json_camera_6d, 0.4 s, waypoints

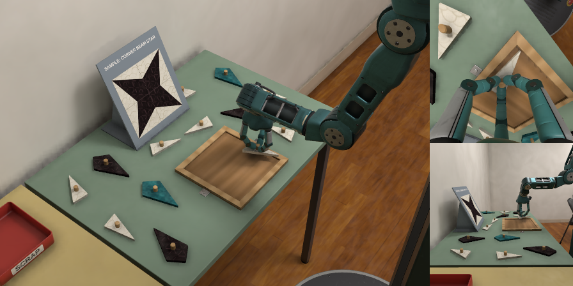R 128 6 1781, 1 72 69, -45 62 -65, 8, tips 0 -11 152, 11 6 151, -11 6 151. Base. Camera 1290, 0 -72 -69
{"arm": {"position": [0.128, 0.006, 1.781], "rotation": [0.895, 0.303, -0.328, -0.447, 0.619, -0.646], "gripper": 0.008, "thumb": [0.000, -0.011, 0.152], "index": [0.011, 0.006, 0.151], "middle": [-0.011, 0.006, 0.151]}, "base": [0.000, 0.000, 0.000]}

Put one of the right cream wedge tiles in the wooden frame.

{"arm": {"position": [0.128, 0.008, 1.784], "rotation": [0.894, 0.306, -0.327, -0.448, 0.619, -0.645], "gripper": 0.000, "thumb": [0.000, -0.002, 0.148], "index": [0.000, 0.001, 0.145], "middle": [0.001, 0.001, 0.145]}, "base": [0.000, 0.000, 0.000]}
